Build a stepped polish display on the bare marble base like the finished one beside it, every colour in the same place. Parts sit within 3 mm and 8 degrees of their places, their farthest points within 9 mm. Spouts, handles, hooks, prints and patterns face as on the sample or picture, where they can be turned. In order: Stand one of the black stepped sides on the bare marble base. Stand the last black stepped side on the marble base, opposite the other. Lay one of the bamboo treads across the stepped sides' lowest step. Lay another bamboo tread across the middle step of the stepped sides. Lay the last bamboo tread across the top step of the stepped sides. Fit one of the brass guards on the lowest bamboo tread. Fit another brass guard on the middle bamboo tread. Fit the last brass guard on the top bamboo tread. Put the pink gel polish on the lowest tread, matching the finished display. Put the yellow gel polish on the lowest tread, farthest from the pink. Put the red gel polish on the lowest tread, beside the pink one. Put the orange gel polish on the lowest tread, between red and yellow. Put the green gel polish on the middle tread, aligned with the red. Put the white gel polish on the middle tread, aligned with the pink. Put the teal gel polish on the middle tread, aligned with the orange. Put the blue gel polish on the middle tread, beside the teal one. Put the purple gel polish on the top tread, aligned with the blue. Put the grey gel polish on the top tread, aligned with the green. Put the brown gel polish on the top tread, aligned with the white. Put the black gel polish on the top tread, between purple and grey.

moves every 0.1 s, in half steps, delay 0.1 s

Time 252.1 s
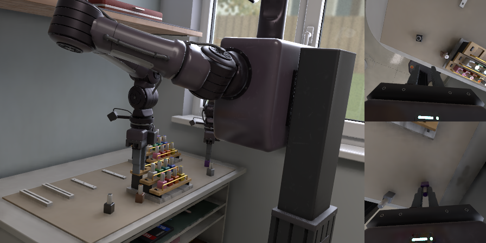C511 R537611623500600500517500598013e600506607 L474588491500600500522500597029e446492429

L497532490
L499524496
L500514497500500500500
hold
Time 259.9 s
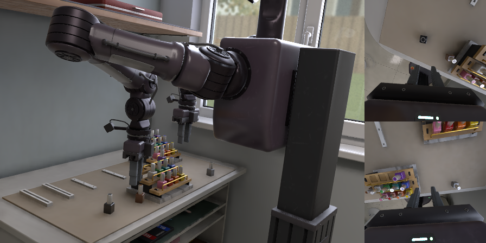C511 R509583573499600500559500581029e573487602 L473594488500600500521500598029e446496427

R583514553500506500500
R583516553500504500500
R576524548502504499500
R566534540502504499500
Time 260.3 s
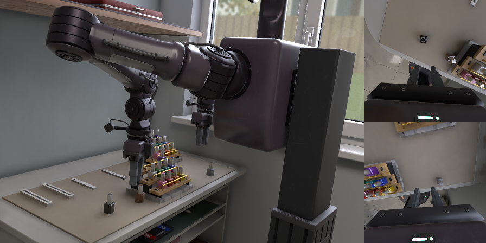C511 R527586585499600500562501578029e594492606 L473595488500600500521500598029e446496427

R548548528
R528554518500502500500
R515548508
R505534503
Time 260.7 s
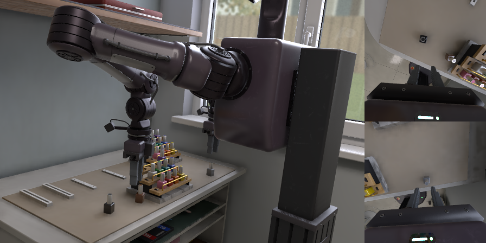C511 R538596592499600500564501577029e605498606 L473594488500600500521500598029e446496427

R503520500e491514502
R500510497e494512502
hold
hold
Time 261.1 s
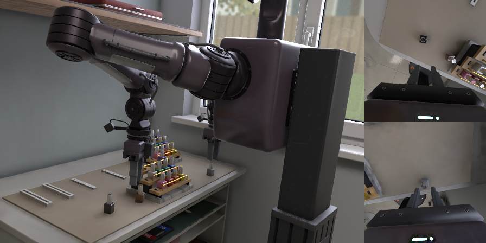C511 R539602593500600500564500577029e605501606 L473594488500600500521500598029e446496427

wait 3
R500498497
hold
R500498497
hold
hold
R500514500
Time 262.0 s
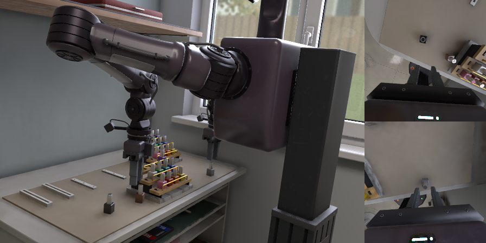C511 R538602593499600500564500577029e604501606 L473594488500600500521500598029e445496427

R498528501
R498536501500498497500
R500536500502498499480e485524505
R502526499500500500500e497524503
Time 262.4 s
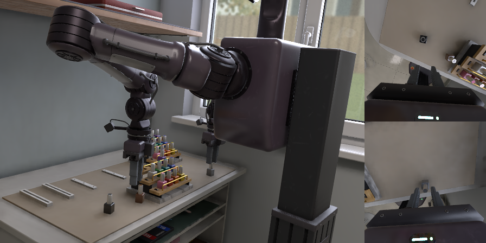C511 R538607593500600500564500577029e601503607 L473594488500600500521500598029e445496427

R502512499
R502504499
hold
hold
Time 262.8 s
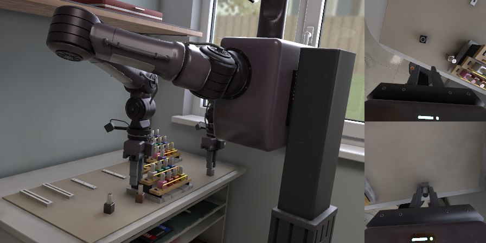C511 R538611593500600500564500577014e601506607 L473594488500600500521500598029e445496427

hold
hold
hold
R502482499
R502460499
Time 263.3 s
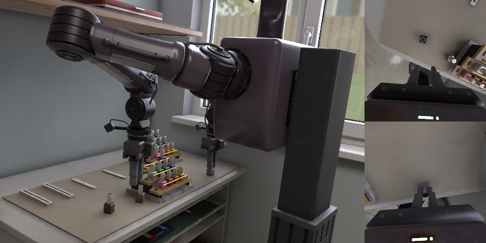C511 R538611593501600500564500577013e601506607 L473595488500600500521500598029e445496427

R500436497
R496420495
R487422488
R473434475500498500500e470466499
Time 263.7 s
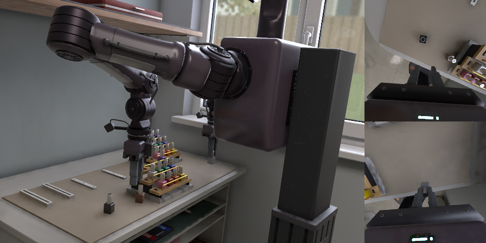C511 R537596592500600500564500577013e605503606 L473594488500600500521500598029e445496427

R453448461500496500500e442452500
R440460449500496500500e419456498
R431466441500496500500e406456491
R427468436500494500500e402454484
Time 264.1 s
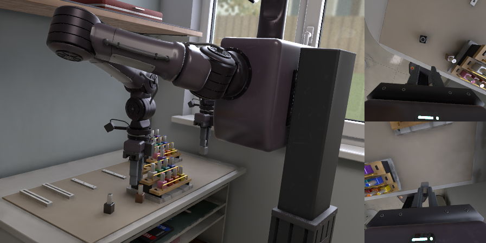C511 R526586583500600500562500579013e594494606 L473594489500600500521500598029e446496427

R427468436500494500500e405462479
R427468436500496500500e410474475
R427468436498496501500e413478469
R427468436498494501500e415466457
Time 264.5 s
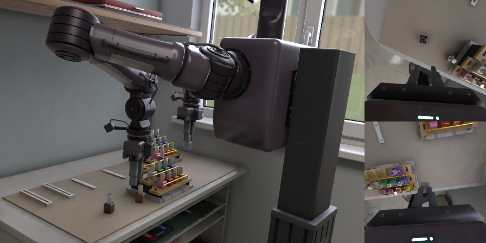C511 R509579569501600500559499581013e573485602 L473595488500600500521500598029e445496427

R428468438500494500500e420464450
R429470439500496500500e424478449
R428474438500496503500e427488449
R431482441500494503500
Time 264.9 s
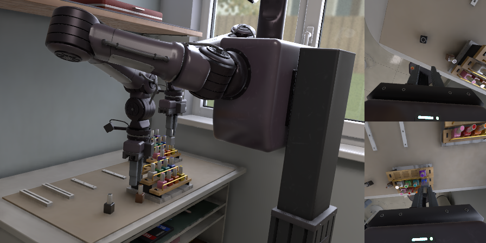C511 R492572556501600500556500583013e555479592 L473595488500600500521500598029e446496427

R444502450
R457524463500498500500
R472546477500498500500
R483560486
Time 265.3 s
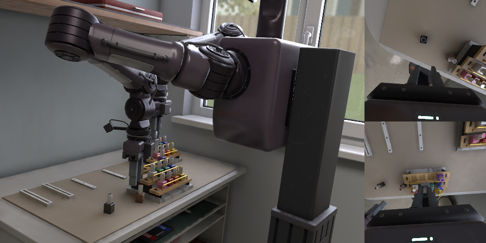C511 R480575546501600500553499585013e542480582 L473595488500600500521500598029e445496427

R495552494
R502536499
R504520499
R503510500
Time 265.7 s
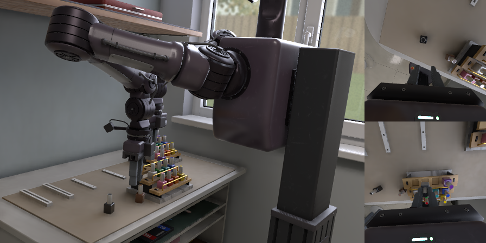C511 R478585544501600500553500585013e537486580 L473595488500600500521500598029e445496428

R503504500
hold
hold
hold
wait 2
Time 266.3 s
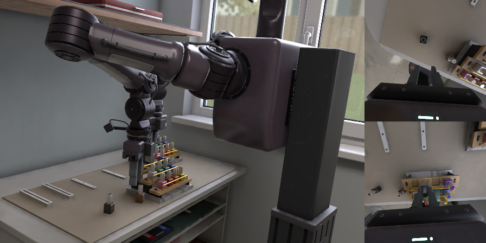C511 R478586544501600500553500585013e536487580 L473595488500600500521500598029e445496427

R504498502
R505498503
hold
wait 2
R502510499500498503500
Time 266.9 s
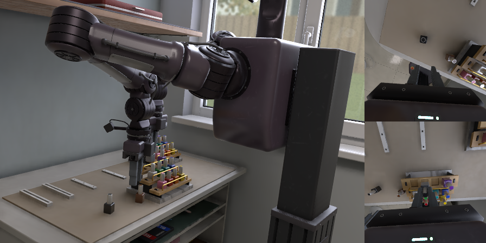C511 R478586545501600500553500585013e537487580 L473595488500600500521500598029e445496427

R500520497
R502524499
R502520499
R502516499
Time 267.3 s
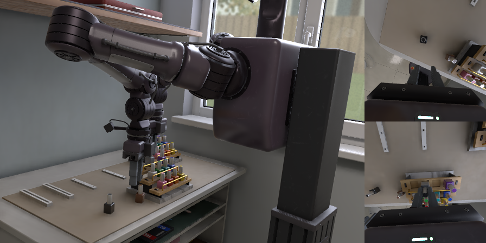C511 R478590544500600500552500585013e536489581 L473595488500600500521500598029e445496427

R503512500
R503506500
hold
hold
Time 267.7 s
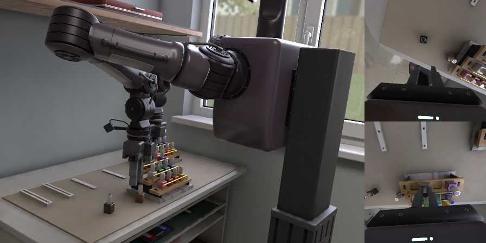C511 R478593544500600500552500585013e535491580 L473595488500600500521500598029e445496427

R503502500500500500510
hold
hold
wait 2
R503498500
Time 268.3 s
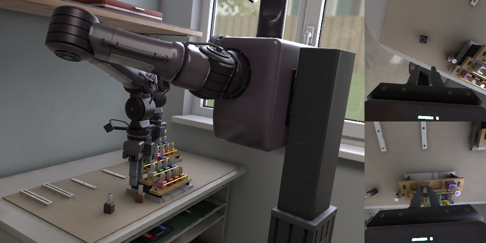C511 R478593544500600500552500585023e535491580 L473595488500600500521500598029e445496427

hold
hold
hold
hold
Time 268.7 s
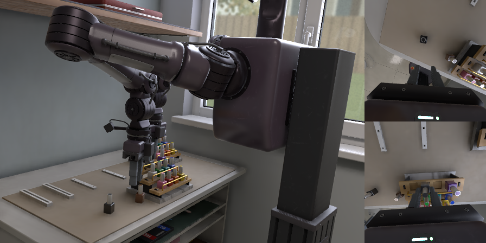C511 R478593544500600500552500585023e535491580 L473595488500600500521500598029e445496427

R503480500
R504460502
R507446502e514466501
R515442505
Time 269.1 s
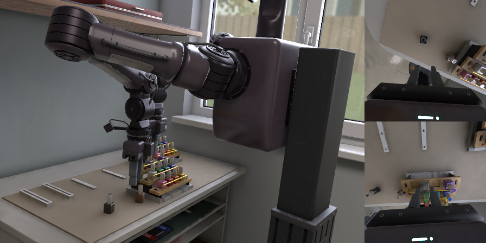C511 R478588545500600500552500585023e536489581 L473595488500600500521500598029e445496427

R533458514
R551480522500500500540 L503498503
R573498535500500500540 L504498517
R589508545500500500540 L505496533
